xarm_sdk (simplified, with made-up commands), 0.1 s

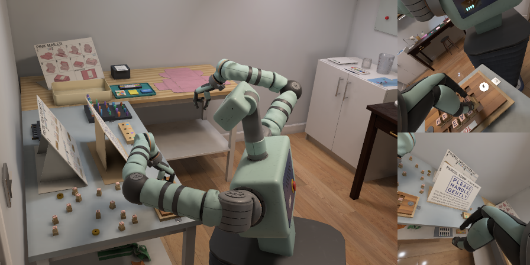R 398 -400 303, 0 0 -100, 100 0 0, 10, tips 13 23 104, 13 55 105, 5 36 62. L 432 -66 85, 1 26 -97, 78 61 17, 3, tips 13 -28 105, 13 -50 106, 6 -37 56. Base. Camera -17 1149 970, 23 -87 -44, -96 -29 5
right.set_servo_cartesian([398.0, -400.3, 303.2, 179.8, 0.1, 89.9])
right.set_gripper_position(109)
right.move_thumb(13.1, 22.9, 104.3)
right.move_index(12.5, 55.4, 105.3)
right.move_middle(5.4, 36.3, 62.3)
left.set_servo_cartesian([432.0, -65.7, 84.7, 170.1, -11.1, 129.8])
left.set_gripper_position(31)
left.move_thumb(12.6, -27.7, 104.6)
left.move_index(13.0, -49.8, 106.2)
left.move_middle(5.7, -36.7, 56.1)
base.move(0.0, 0.0, 0.0)

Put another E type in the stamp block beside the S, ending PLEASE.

right.set_servo_cartesian([398.0, -400.2, 303.2, 179.9, 0.3, 89.9])
right.set_gripper_position(113)
right.move_thumb(13.1, 22.7, 104.3)
right.move_index(12.4, 55.1, 105.3)
right.move_middle(5.3, 36.4, 61.9)
left.set_servo_cartesian([431.1, -64.8, 84.2, 170.1, -11.0, 130.0])
left.set_gripper_position(2)
left.move_thumb(12.8, -34.6, 102.7)
left.move_index(14.0, -41.9, 104.1)
left.move_middle(5.6, -36.6, 56.6)
base.move(0.1, 0.2, 0.0)
